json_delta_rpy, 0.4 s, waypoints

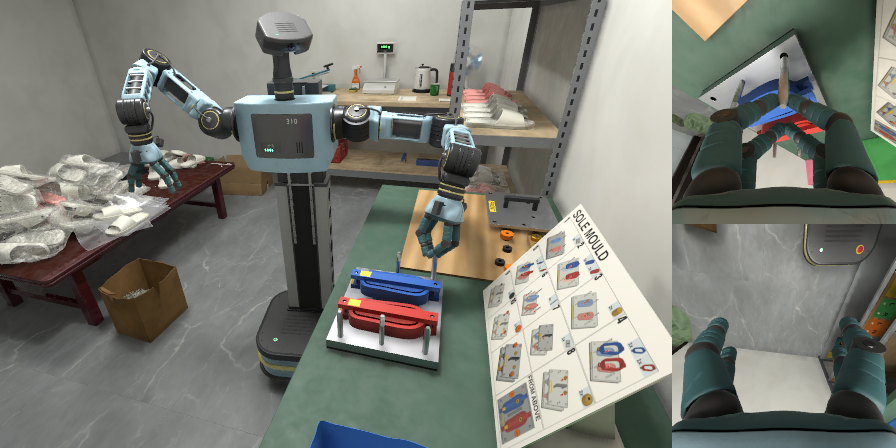R 302 -360 197, 0 0 -100, 0 100 0, 112, tips 19 -66 131, 19 66 131, -19 66 131, -19 -66 131. L 492 445 126, 29 -23 -93, 65 76 1, 6, tips 18 10 130, 19 -12 130, -19 -4 131, -19 7 131. Base. Camera 1237 321 603, -87 -12 -48, -12 99 -3

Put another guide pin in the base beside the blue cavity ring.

{"right": {"position": {"x": -0.4, "y": 0.3, "z": 0.2}, "rotation": {"roll": 0.1, "pitch": 0.0, "yaw": 0.0}}, "left": {"position": {"x": 1.4, "y": 0.7, "z": -3.7}, "rotation": {"roll": -0.8, "pitch": 1.1, "yaw": 0.0}, "grip": 0.00, "thumb": {"thumb_x": 0.0, "thumb_y": -12.2, "thumb_z": -5.8}, "index": {"index_x": 0.0, "index_y": 21.5, "index_z": -10.5}, "middle": {"middle_x": 0.0, "middle_y": 20.5, "middle_z": -12.1}, "ring": {"ring_x": 0.0, "ring_y": -20.3, "ring_z": -11.8}}, "base": {"forward": -0.1, "left": 0.2, "turn_left": 0.0}}
